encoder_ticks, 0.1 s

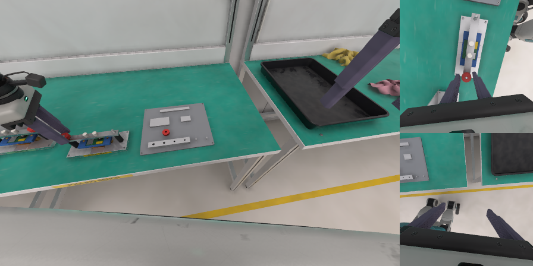R joints 134 62 -100 109 -60 110 -129, 360 -300 285, 0 0 -100, 0 -100 0, 128. L joints 48 86 -43 103 -91 96 135, 377 491 77, 0 0 -100, -87 -50 0, 38. Torso joints 300. Base. Camera 143 5 454, 59 4 -81, 6 -100 0
3574,2749,910,3286,1364,3302,578,128,2599,3032,1554,3220,1008,3135,3587,38,300,0,0,2048

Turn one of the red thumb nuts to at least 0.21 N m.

3574,2749,910,3286,1364,3302,578,128,2597,3031,1555,3219,1008,3136,3666,0,300,0,0,2048
